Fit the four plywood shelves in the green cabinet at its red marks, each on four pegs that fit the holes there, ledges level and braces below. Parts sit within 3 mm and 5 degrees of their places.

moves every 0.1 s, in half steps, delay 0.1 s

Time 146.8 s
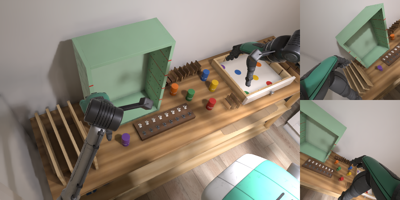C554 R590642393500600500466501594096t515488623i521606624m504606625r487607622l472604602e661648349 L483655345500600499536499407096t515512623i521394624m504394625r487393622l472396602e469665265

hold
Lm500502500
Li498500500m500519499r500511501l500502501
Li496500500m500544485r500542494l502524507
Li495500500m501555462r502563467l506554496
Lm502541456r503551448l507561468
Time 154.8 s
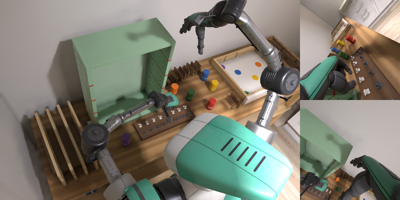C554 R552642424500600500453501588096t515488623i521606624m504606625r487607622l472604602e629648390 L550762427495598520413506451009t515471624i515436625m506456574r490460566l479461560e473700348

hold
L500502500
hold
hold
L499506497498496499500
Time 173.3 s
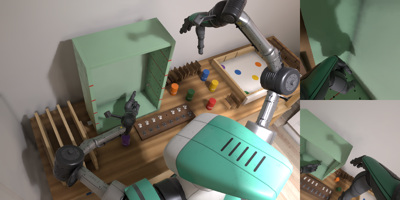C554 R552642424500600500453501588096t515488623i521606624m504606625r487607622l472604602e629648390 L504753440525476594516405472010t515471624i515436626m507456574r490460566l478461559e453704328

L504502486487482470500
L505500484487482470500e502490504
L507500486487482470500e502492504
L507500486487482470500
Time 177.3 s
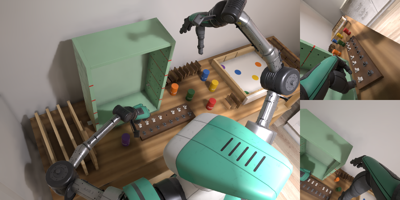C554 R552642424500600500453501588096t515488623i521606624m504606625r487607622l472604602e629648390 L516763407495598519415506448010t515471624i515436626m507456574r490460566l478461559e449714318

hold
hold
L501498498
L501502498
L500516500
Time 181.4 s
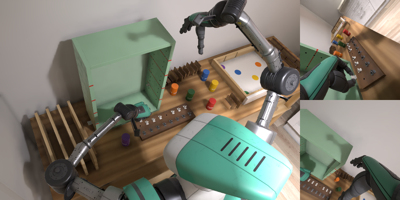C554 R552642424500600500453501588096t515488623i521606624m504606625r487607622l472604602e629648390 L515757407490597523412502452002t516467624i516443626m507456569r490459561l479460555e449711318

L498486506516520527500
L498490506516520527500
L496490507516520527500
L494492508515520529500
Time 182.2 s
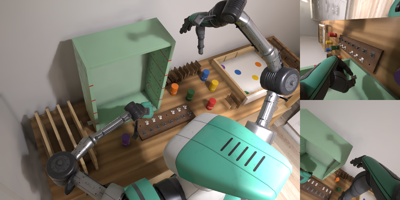C554 R552642424500600500453501588096t515488623i521606624m504606625r487607622l472604602e629648390 L513752412464578551407472477002t516467624i516443626m507456569r490459561l479460555e450705323

L493498510515518529500
L493498510515518529500
L493498510515520529500e502486504
L492500512515520529500
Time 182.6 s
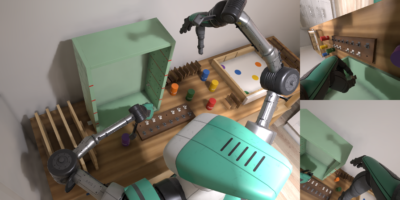C554 R552642424500600500453501588096t515488623i521606624m504606625r487607622l472604602e629648390 L511751415457563565412454486002t516467624i516443626m507456569r490459561l479460555e451703324

L492500512516518527500
L493500510516518527500
L492498512515518529500
L494500513515520529500
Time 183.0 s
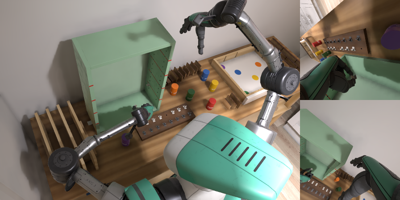C554 R552642424500600500453501588096t515488623i521606624m504606625r487607622l472604602e629648390 L509750418456545578422437492002t516467624i516443626m507456569r490459561l479460555e451701325

L494500513515520529500
L492500512515518529500
L492500512515518529500
L492500512512518529500t501495499m500500499
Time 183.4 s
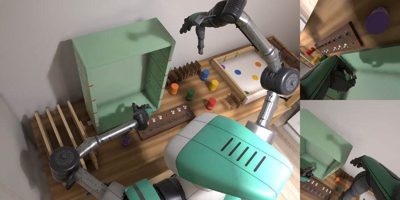C554 R553642424500600500453501588096t515488623i521606624m504606625r487607622l472604602e629648390 L508750421460527588437423495002t516467624i516443626m507456569r490459561l479460555e452701325

L492500512512518529500
L492502512515518529500
L492500512515520529500
L493500510515520529500
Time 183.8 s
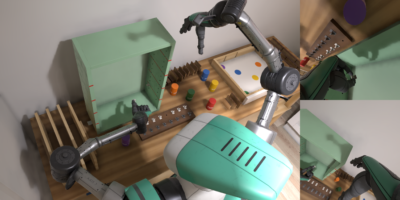C554 R553642424500600500453501588096t515488623i521606624m504606625r487607622l472604602e629648390 L506749424469510595455411494002t516466624i516443626m507456568r490459561l479460555e452701326

L493500510513518530500
L493500510512518529500e502492501
L495500511512518529500
L495498511515518529500
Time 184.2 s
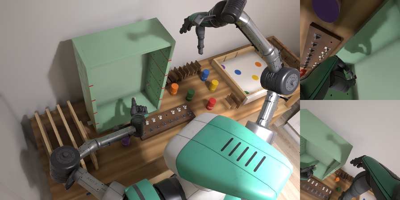C554 R552642424500600500453501588096t515488623i521606624m504606625r487607622l472604602e629648390 L505749427482495598475404490002t516466624i516443626m507456568r490459561l479460555e452700325

L494500508515518529500
L494500508512518529500
L496500507512518529500
L497498508513518530500
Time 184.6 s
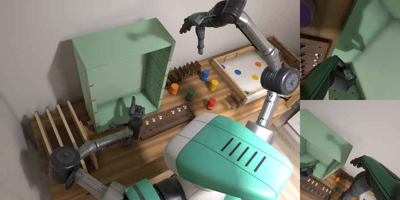C554 R552642424500600500453501588096t515488623i521606624m504606625r487607622l472604602e629648390 L505748429499483599495402483002t516466624i516443626m507456568r490459561l479460555e451700325

L498500506513518530500
L498498506512518529500
L498498506512518529500
L498498506513518530500
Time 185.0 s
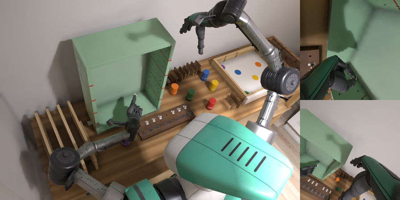C554 R552642424500600500453501588096t515488623i521606624m504606625r487607622l472604602e629648390 L505748430517476595514405473002t516466624i516443626m507456568r490459561l479460555e451700324

L499500504512518529500
L499500504512516529500
L502498504512516532500
L502498504511518531500
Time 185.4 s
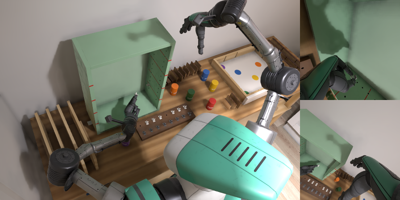C554 R552642424500600500453501588096t515488623i521606624m504606625r487607622l472604602e629648390 L506748431535473590531413462002t516466624i516443626m507456568r490459561l479460555e451700323

L502498504511518531500
L503500502512518529500e501494503
L506498502512518529500
L507500504512516532500
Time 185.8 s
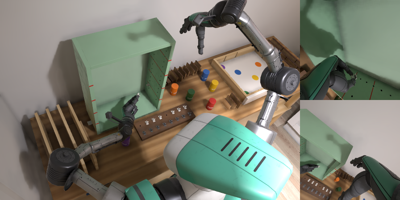C554 R552642424500600500453501588096t515488623i521606624m504606625r487607622l472604602e629648390 L507748431553476581543425450002t516466624i516443626m507456568r490459561l479460555e451699323

L507498504512516532500
L509500501511516531500
L508500503511516531500
L509502504511518531500
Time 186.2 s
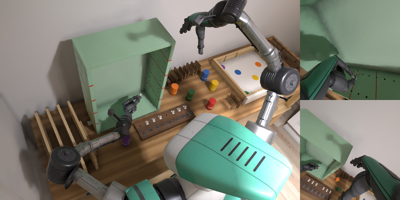C554 R552642424500600500453500588096t515488623i521606624m504606625r487607622l472604602e629648390 L510748432568484572552442438002t516466624i516443626m507456568r490459561l479460555e451698324

L511502502511518531500
L512502503511516531500
L515502503513516530500e500510500
L517504504513516530500e500514500
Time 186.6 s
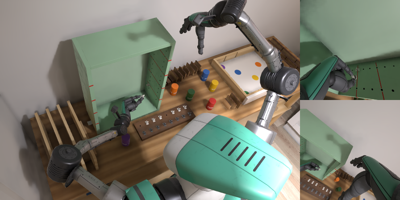C554 R552642424500600500453501588096t515488623i521606624m504606625r487607622l472604602e629648390 L513749432579496561555460427002t516466624i516443626m507456568r490459561l479460555e452697325

L515506503512516532500
L517506507513516530500
L520508506513514530500
L522510507513512528500
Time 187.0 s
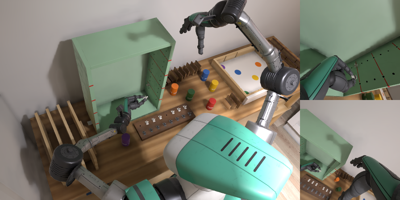C554 R552642424500600500453501588096t515488623i521606624m504606625r487607622l472604602e629648390 L516751433585510552552481417002t516466624i516443626m507456568r490459561l479460555e452699327

L523510508512512525500e508510513
L528508512509510518500e510520514
L533504515506506509500
L531502515
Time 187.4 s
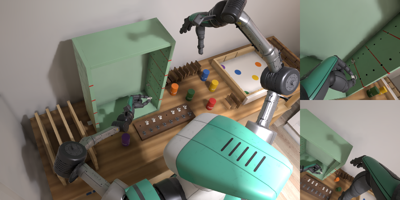C554 R552642424500600500453500588096t515488623i521606624m504606625r487607622l472604602e629648390 L522753435587520546547496412002t516466624i516443626m507456568r490459561l479460555e455701330

L523500513499500497500
L512498508
hold
hold
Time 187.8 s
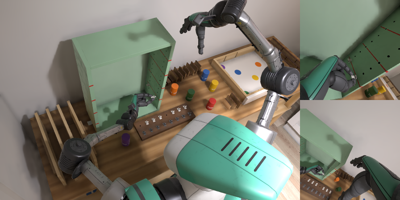C554 R553642424500600500453501588096t515488623i521606624m504606625r487607622l472604602e629648390 L527754437587519545547496412002t516466624i516443626m507456568r490459561l479460555e458702334

hold
L502498501499498502500
L504496501498496503500
hold
L504500501499498502500
